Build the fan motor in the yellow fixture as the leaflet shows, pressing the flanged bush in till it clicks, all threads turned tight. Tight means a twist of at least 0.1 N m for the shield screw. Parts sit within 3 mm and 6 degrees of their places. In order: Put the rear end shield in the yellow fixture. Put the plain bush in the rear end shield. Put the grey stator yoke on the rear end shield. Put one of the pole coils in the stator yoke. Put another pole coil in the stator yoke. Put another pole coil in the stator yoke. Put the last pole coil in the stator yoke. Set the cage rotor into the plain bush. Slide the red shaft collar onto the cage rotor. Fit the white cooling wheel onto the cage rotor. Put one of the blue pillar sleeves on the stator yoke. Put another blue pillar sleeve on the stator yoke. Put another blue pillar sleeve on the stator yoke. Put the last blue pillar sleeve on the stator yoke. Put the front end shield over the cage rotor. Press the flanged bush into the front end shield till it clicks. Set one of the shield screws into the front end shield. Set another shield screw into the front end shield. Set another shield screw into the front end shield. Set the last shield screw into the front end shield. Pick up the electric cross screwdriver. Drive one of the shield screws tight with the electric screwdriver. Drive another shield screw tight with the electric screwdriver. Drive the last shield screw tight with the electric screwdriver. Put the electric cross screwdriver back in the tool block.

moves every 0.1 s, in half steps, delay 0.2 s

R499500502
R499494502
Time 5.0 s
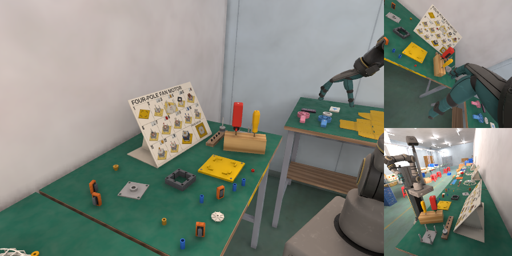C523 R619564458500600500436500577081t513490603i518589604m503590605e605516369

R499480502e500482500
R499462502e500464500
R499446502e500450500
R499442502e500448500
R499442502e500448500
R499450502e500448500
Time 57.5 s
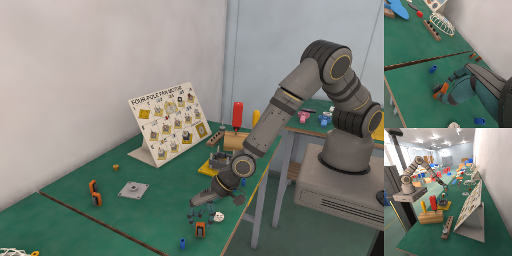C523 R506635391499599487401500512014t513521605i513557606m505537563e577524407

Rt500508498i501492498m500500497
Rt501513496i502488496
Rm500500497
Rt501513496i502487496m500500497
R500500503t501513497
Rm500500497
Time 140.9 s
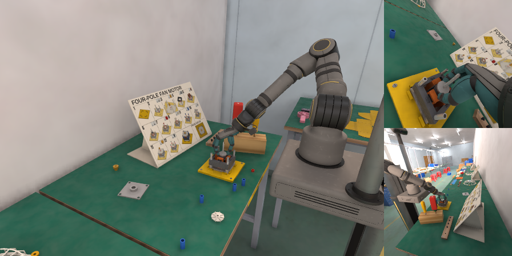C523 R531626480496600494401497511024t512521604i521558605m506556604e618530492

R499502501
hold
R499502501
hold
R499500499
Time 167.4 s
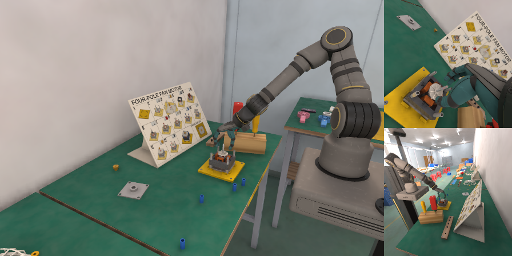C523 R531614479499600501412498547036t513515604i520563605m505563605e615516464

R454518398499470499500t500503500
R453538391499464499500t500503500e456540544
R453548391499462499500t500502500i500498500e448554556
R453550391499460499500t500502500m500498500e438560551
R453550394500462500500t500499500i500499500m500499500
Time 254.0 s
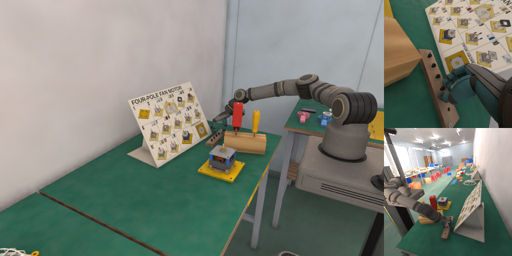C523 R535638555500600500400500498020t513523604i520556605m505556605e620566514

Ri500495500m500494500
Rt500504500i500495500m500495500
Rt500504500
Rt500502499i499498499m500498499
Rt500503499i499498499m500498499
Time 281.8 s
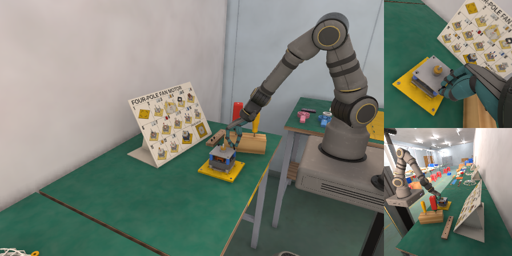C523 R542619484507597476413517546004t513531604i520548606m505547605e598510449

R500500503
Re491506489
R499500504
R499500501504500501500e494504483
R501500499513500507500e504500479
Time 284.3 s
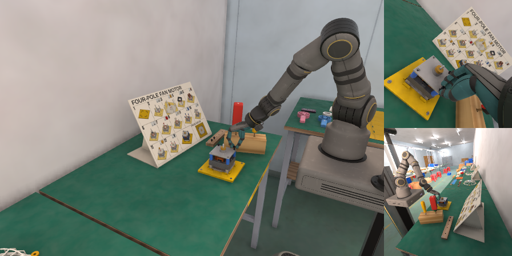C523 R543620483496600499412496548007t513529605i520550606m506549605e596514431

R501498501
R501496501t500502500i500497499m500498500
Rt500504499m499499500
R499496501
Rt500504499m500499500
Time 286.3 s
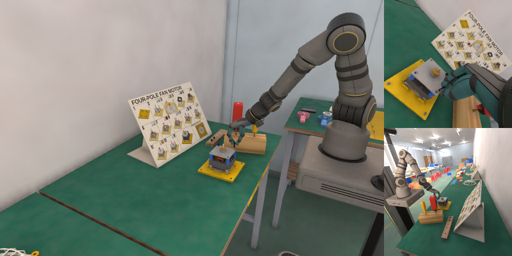C523 R543616483496600499412496548005t513531604i520548605m505548605e600510434

R489510509478498476500e495490574
R487508513480498475500e476508533
R493510510484498479500
R500510506490500485500
R503508503e481512488
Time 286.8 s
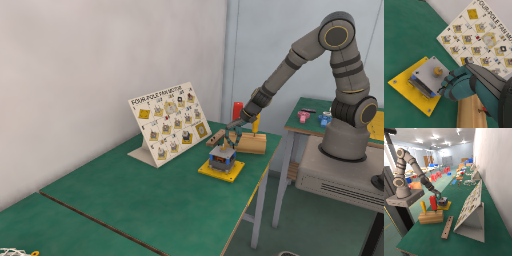C523 R542618484511598486413516546005t513531604i520548605m505548605e598510444

R501506501e487508487
Re490508487
R499502501
Re494506489
R499500504
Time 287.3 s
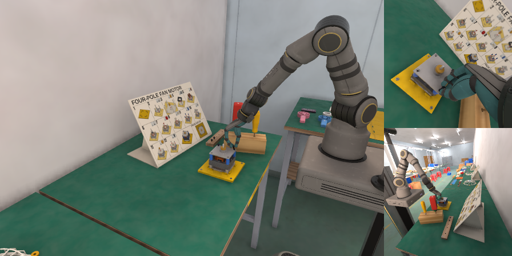C523 R542620484514598484413520546005t513531604i520548605m505548605e595512441

Re491508486
R499500504
R499500501504500504500e500502489
R500500497513500510500e513494490
R503500494520500514500e518492481
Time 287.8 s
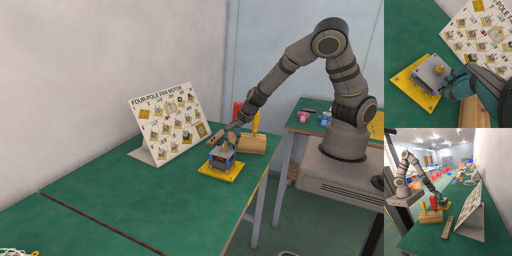C523 R542620485514598485413519546005t513531604i520548605m505548605e593513439

R507500493523500514500
R510502493524500512500
R510502493524500512500
R506500494521500512500
hold
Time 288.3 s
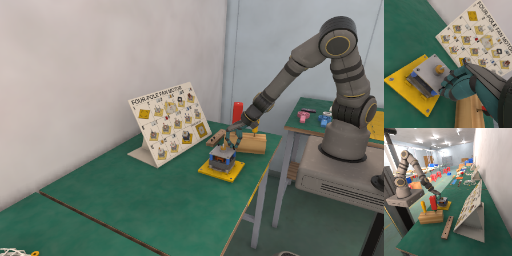C523 R543620483504600501412503547004t513531604i520548605m505548605e596514431

hold
hold
hold
hold
Rt500502499i500499500
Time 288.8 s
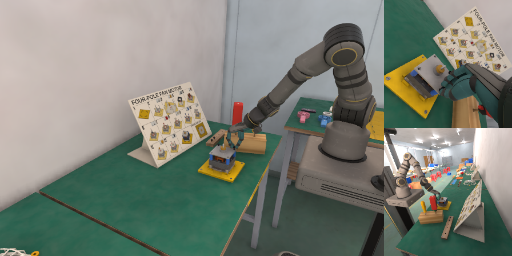C523 R543620483500600507412497547004t513531604i520548605m505548605e595517424

Rt500501500m500499500
Rt500499500i500501500m500501500
Rt500498500i500501500m500502500
Rt500498500i500502500m500503500
Rt500498500i500502500
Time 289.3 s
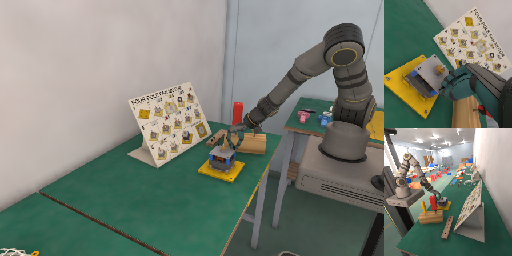C523 R543620483500600507412497547006t512530604i520549605m505548605e595517424

Rt500498500
Rm500501500
Rt500498500i500501500m500501500
Ri500501500
Rt500497500i500504500m500504500
R500496503t500496500i500504500m500504500
R500494503
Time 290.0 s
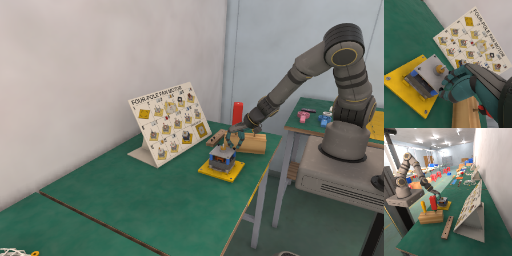C523 R543620483500600506412497547013t512526604i520552605m505552605e595517424

R500494503
hold
hold
R500496500
R500486500
R501474501
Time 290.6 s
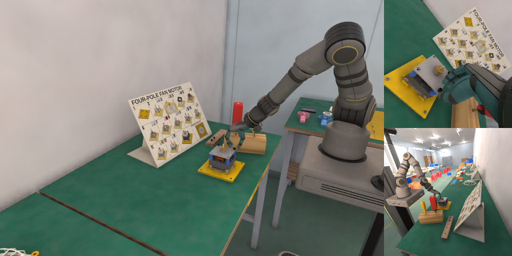C523 R543619483500600506412497547020t512523604i520555605m505555605e596516425

R500478503
hold
R500496503
hold
hold
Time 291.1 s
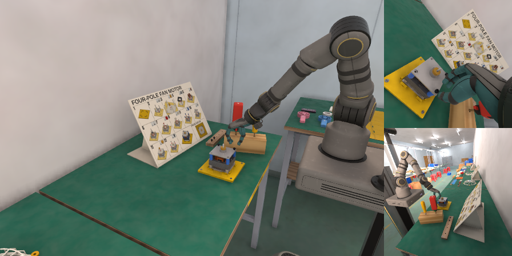C523 R543616483500600506412497547020t512523604i520555605m505555605e600512428

hold
R496494501499502501500
R489482503500502506500
R476464505500504511500e518490498
R463442506500506517500e528486500
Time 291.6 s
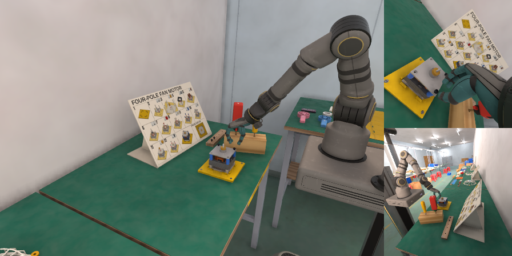C523 R542614483499600506412496548020t512523604i520555605m505555605e601512429

R455420509500510523500
R449402512498514528500
R449390515493518533500
R452386520489522534500
R461388529483526534500
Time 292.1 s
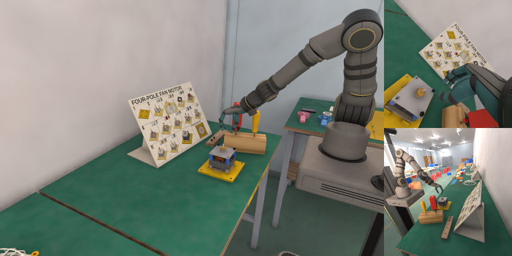C523 R532597485482598506418482555020t512523604i520555605m505555605e611507432

R468400539478530531500
R478422548471534527500
R487452560468538519500e528490583
R495488568465540510500
R502526572465542499500e493504596
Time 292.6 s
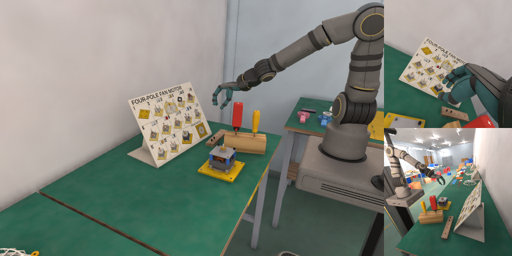C523 R525577493462592496438478576020t512523604i520555605m505555605e621502445

R509560573467544491500e471512589
R515590568471542481500e453520580
R522610563478542473500e440528567
R530618558487538468500e430532552
R536616552494536463500e424536538
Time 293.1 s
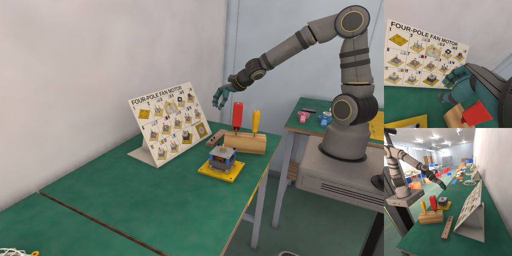C523 R527590507466593486465501594020t512523604i520555605m505555605e615505465

R540606548502532463500e424536524
R542592543507528465500e428536511
R540574539512522467500e434532499
R536556535514518472500e443528492
R530540529515514479500e455524489
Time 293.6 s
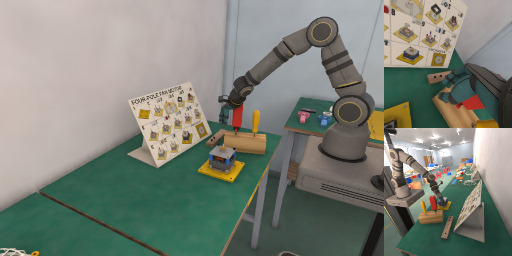C523 R536613518488599491490507599020t512523604i520555605m505555605e600513470

R523526522513510484500e467518491
R514514514508506491500e479512493
hold
R503502503501502499500
hold
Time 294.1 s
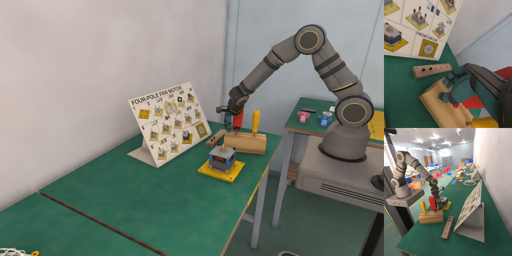C523 R541619522500600500497500600020t512523604i520555605m505555605e593516468

R501500501500500500500
hold
R497500503
R487508513
R472520523
R457530536
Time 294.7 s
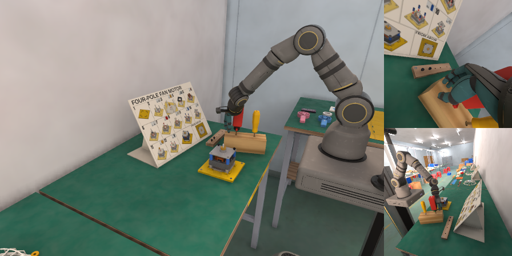C523 R540619523500600500498500600020t512523604i520555605m505555605e592517469

R448534545
R451532542
R462524533
R478514520
R490506510
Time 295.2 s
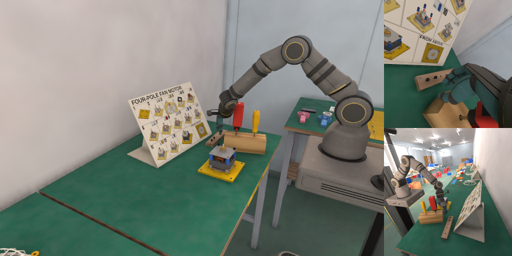C523 R531626531500600500498500600020t512523604i520555605m505555605e585527475

hold
hold
hold
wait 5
R490512504
R479526510500498500500
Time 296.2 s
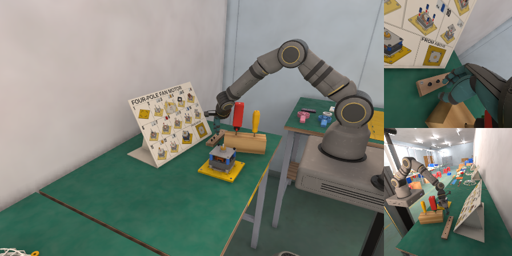C523 R530627532500600500498500600020t512523604i520555605m505555605e584528475

R472542515
R472550515
R480546512
R490538504
R497522503
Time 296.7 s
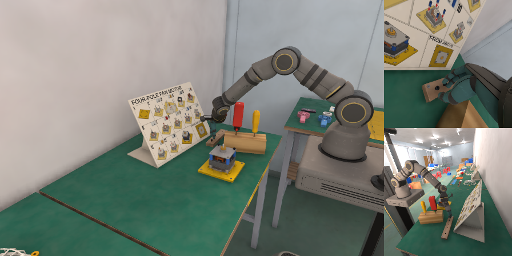C523 R525635534500600500497500600020t512523604i520555605m505555605e579537478

hold
hold
hold
Rt501503500i500498500m500498500
Rt501505500i500496500m500496500
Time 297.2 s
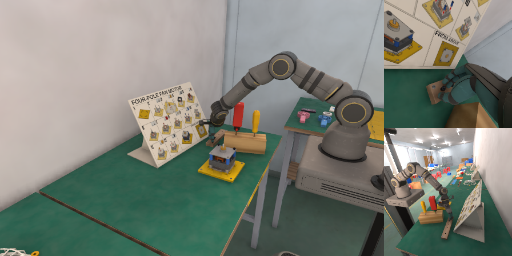C523 R524638535500600500497500600020t512523604i520555605m505555605e578539478

Ri500496500
Rt500505500i500495500m500496500
Rt500504500i500495500m500496500
Rt500502500i500498500m500498500
Rt500503499i500499500
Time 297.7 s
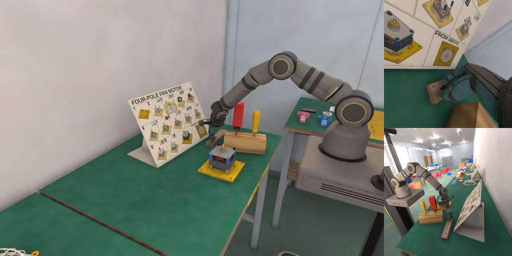C523 R524638535500600500497500600008t513529604i520550605m505550605e578539478

hold
Rt500503499i499498499m500499499
Rm500499500
hold
hold
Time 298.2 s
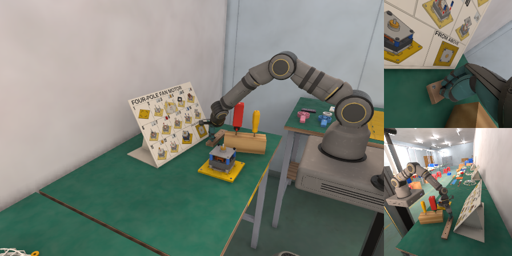C523 R524638535500600500497500600005t513531604i520549605m505549604e578539478

R501478499
R500456494500498500500
R498436470499492499500
R495430439500484497500
R493436407500478497500e529434459
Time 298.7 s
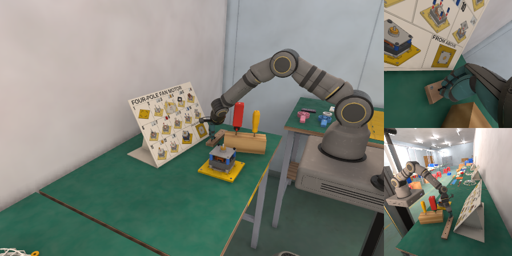C523 R524632533500600500495500600005t513531604i520549605m505549605e580534477

R491444388500472497500
R490450378500468497500
R490454376501466496500
R490454373501464496500
R490456373500466494500
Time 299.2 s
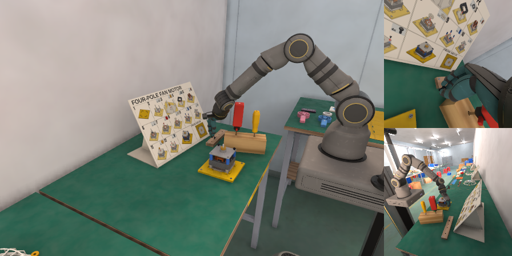C523 R522619510502600501475500597005t513531604i520549605m505549605e587521466

R490458376499468496500
R490464381500470497500i500499500m500499499
R492482394500476497500
R493500412500482497500
R495520445500488497500
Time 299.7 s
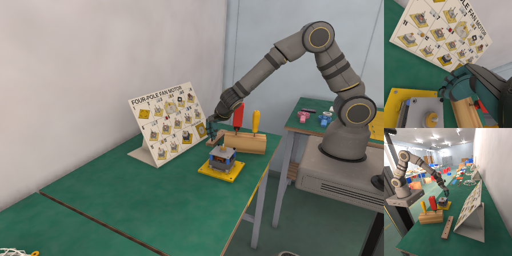C523 R520611483504600503452499588005t513531604i520549605m505548604e593513457

R498530473
R500526494
hold
hold
hold
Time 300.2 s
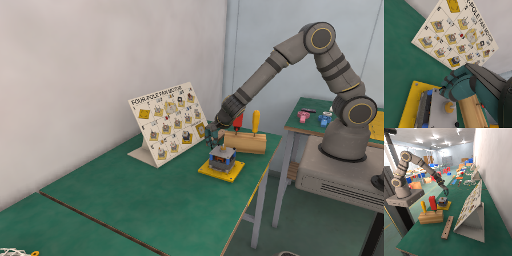C523 R519616476505600503448500585005t513531604i520549605m505548604e590515455

R501502504487500504500
R502506507477500509500
R503510508469502512500
R504510510466502512500
R503510508466502512500
R502510510469502512500
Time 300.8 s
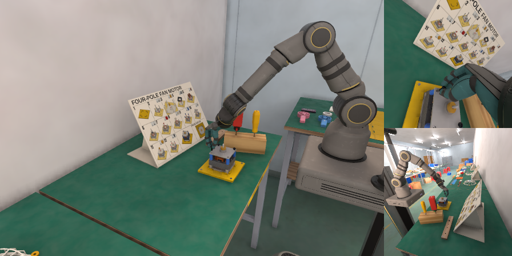C523 R519617476500600490448508585005t513531604i520549605m505548604e592514458

R502508507477500509500
R501508504
R501506501
R500506500
hold
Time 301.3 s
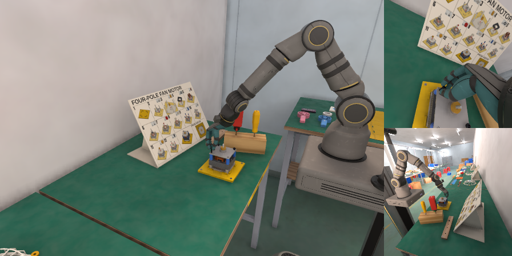C523 R519619477494596473447520583005t513531604i520549605m505548604e594514463

R500502503
hold
R501500504
hold
R501500504503500500500
